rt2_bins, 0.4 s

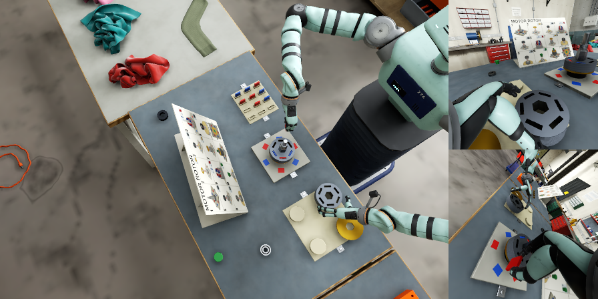R 494 -158 119, 12 -6 -99, 39 92 0, 12, tips 13 22 104, 13 55 105, 6 37 54. L 498 178 48, -11 -63 -77, -99 17 0, 81, tips 13 19 99, 18 -98 99, 3 -98 100. Base. Camera 930 186 1279, -14 -31 -94, -86 50 -4

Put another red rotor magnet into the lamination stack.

0 141 167 130 129 129 191 255 128 128 128 128 128 128 128 129 127 128 129 128 128 128 128 0 128 128 128 128 128 128 128 128 128 128 128 128
